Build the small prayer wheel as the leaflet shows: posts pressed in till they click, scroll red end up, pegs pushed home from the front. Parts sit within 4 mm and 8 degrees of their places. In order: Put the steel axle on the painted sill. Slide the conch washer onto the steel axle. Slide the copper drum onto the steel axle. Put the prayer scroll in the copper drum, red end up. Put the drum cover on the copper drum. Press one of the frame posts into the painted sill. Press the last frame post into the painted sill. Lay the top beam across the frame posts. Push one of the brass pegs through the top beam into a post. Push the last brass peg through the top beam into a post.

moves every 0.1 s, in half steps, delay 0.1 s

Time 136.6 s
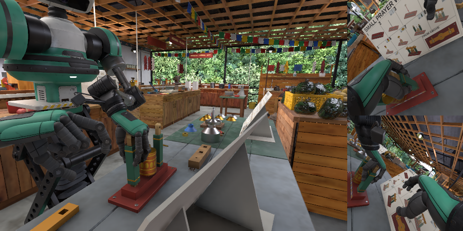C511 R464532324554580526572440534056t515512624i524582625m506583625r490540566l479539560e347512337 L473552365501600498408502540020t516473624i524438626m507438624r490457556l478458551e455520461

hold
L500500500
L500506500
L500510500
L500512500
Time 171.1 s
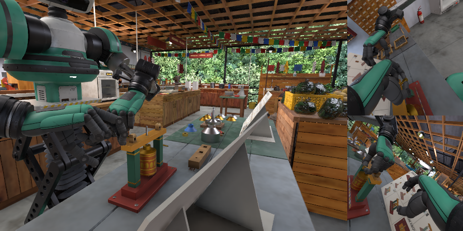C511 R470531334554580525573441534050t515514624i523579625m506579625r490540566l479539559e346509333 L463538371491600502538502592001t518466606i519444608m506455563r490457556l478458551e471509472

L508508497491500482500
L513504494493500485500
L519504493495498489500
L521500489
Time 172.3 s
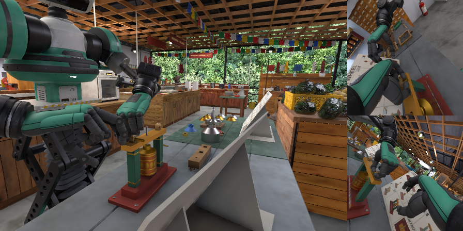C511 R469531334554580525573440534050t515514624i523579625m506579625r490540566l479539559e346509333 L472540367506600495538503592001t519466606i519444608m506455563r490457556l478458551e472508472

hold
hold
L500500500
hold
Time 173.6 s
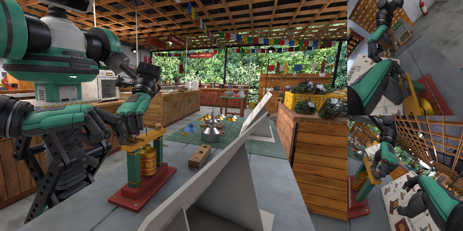C511 R470531334554580525573441534050t515514624i523579625m506579625r490540566l479539559e346509333 L472540367506600495538503592001t519466606i519444608m506455563r490457556l478458551e472508472

Lt500502500i500499500
Lt500503500i500498500
Lt500503500i500498500
Lt500506500i499492500m500501502r500501502l500501501
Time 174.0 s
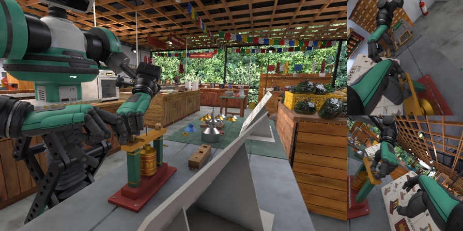C511 R470531334554580525573441534050t515514624i523579625m506579625r490540566l479539559e346509333 L472540367506600495538503592004t519468606i519443608m506455563r490457556l478458551e472508472

Lt499504500i499490500m500501506r500502504l500501503
Lt499501500i499494500m500502507r500503505l501502506
Lt498499500m500501507r500501506l500501504
Li500501500m500500505l500500502
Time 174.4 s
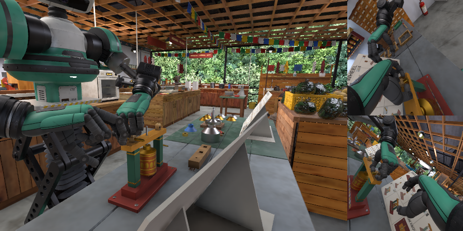C511 R470531334554580525573441534050t515514624i523579625m506579625r490540566l479539559e346509333 L472540367506600495538503592013t519473606i518434608m506457567r490458559l478459553e472508472

Lm500499504r500499503l500500502
Lr500500502
Lr500500502
Ll501500502
Lm500499502r500501501
hold
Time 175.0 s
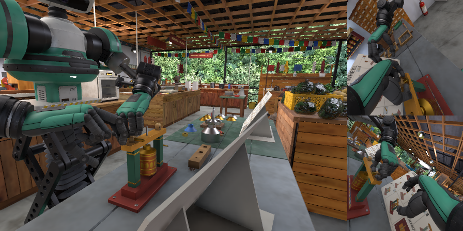C511 R470531334554580525573441534050t515514624i523579625m506579625r490540566l479539559e346509333 L472540367506600495538503592011t517472606i518434608m507457573r490459565l478460558e472508472

Ll500501501
L500502500m499500502
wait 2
L479496511
L461490527
L459494555501500502500
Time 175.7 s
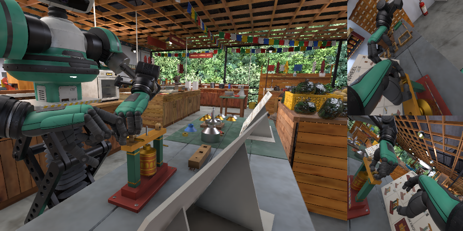C511 R470531334554580525573441534050t515514624i523579625m506579625r490540566l479539559e346509333 L469539368506600495538503592012t517472606i518434608m506457575r490460566l478461560e472509473

L474506583m500500499
L488520605504500502500
L498528613
L504530614502502503500
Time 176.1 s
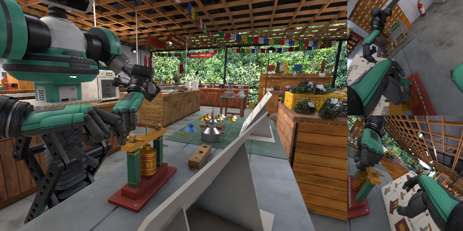C511 R470531334554580525573440534050t515514624i523579625m506579625r490540566l479539559e346509333 L464541385505600496538502592012t517472606i518434608m506457575r490460566l478461560e471511487

L505532613
L508532613502502503500
L511532614
L517532612
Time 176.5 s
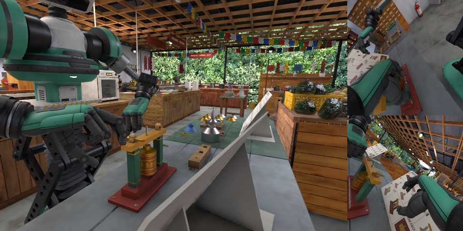C511 R470531334554580525573440534050t515514624i523579625m506579625r490540566l479539559e346509334 L465547407504600496539502592012t517472606i518434608m506457574r490460566l478461560e467510510

L521534612504500502500
L529536609
L534536606502502503500
L539538603
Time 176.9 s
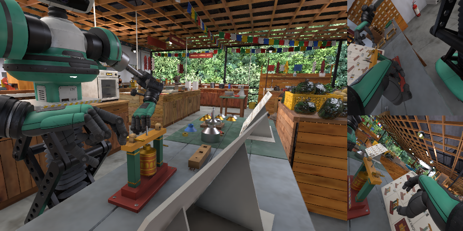C511 R470531334554580525573440534050t515514624i523579625m506579625r490540566l479539559e346509334 L469554430503600497539502592012t517472606i518434608m506457574r490460566l478461560e461499531

L544538603
L548538602502500503500
L552538600
L554538596
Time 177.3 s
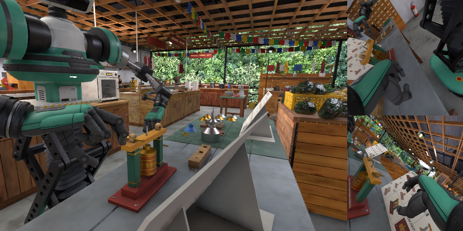C511 R470531334554580525573440534050t515514624i523579625m506579625r490540566l479539559e346509334 L478562450500600497540502592012t517472606i518434608m506457574r490460566l478461560e456487542

L551536591503502501500
L541530576
L530522559
L518512531
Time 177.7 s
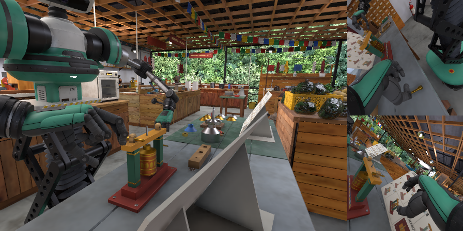C511 R470531334554580525573441534050t515514624i523579625m506579625r490540566l479539559e346509334 L487569467500600498540502592012t517472606i518434608m506457574r490460566l478461560e454482545

L507504512
hold
hold
L490518504501508502500
L485538507500514500500
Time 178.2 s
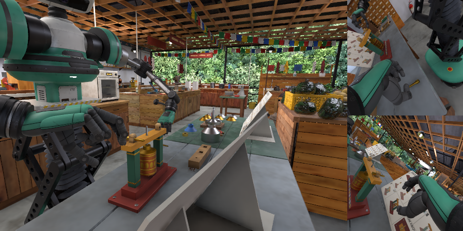C511 R470531334554580525573441534050t515514624i523579625m506579625r490540566l479539559e346509333 L489570470500600499540501591012t517472606i518434608m506457574r490460566l478461560e454481546

L482550509500512500500
L486546509500506500500
L489538505
L492528503500502500500
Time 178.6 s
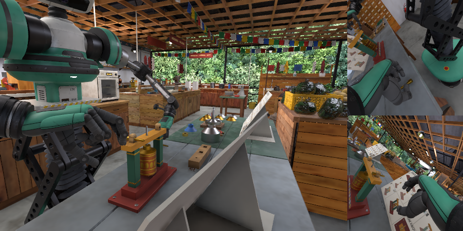C511 R470531334554580525573441534050t515514624i523579625m506579625r490540566l479539559e346509333 L486578471499600499547501588012t517472606i518434608m506457574r490460566l478461560e453486544

L496516500
L498506501
hold
hold
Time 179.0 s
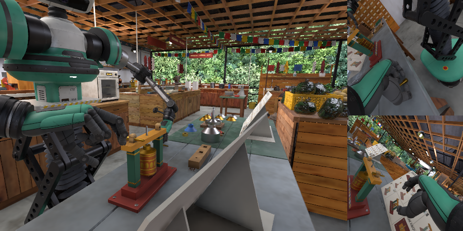C511 R470531334554580525573441534050t515514624i523579625m506579625r490540566l479539559e346509333 L485582472499600499548502588012t517472606i518434608m506457574r490460566l478461560e453489543

hold
L500500500
L500504500
L501508502
L501510502
L500508500499500498500
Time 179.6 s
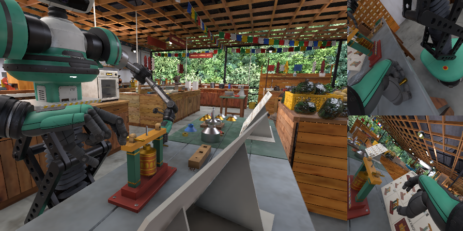C511 R470531334554580525573441534050t515514624i523579625m506579625r490540566l479539559e346509333 L485583472499600499548502588011t517472606i518434608m506457574r490460566l478461560e453489543

L500500500500500500500
Li499499501
hold
hold
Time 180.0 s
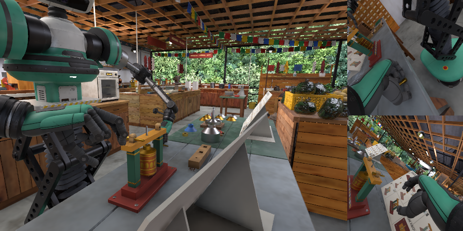C511 R470531334554580525573441534050t515514624i523579625m506579625r490540566l479539559e346509333 L485583472499600499548502588011t517472606i518435607m506457574r490460566l478461560e453490543

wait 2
Lt500497500i500503500
L500500500499500498500t500495500i500505500
hold
L500502500i500505500
L500502500i500505500
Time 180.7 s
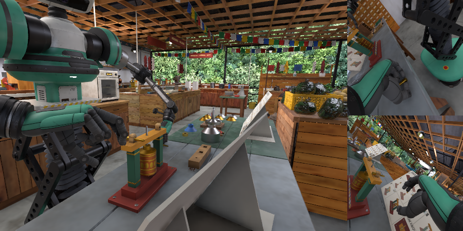C511 R470531334554580525573441534050t515514624i523579625m506579625r490540566l479539559e346509333 L485583472500600498548502588006t517468606i518438608m506457574r490460566l478461560e453489543

Lt500499500
Lt500498500i500505500
Lt500497500i500502500
Lt500500499i500501499
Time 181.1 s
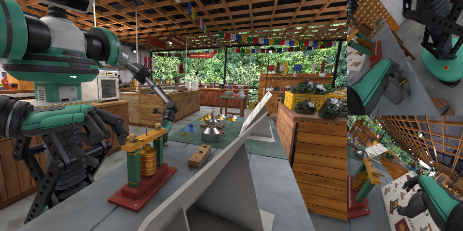C511 R470531334554580525573440534050t515514624i523579625m506579625r490540566l479539559e346509333 L485583472500600498548502588002t517466606i518442608m506457574r490460566l478461560e453489543

Lt501497498i501503498m500500498r500499498l501499498
Lt501496497i501505497m501500497r500500497
Lm501500497r500500497l501500497
Lt501495498i501505498m500500497r500500497l500500498
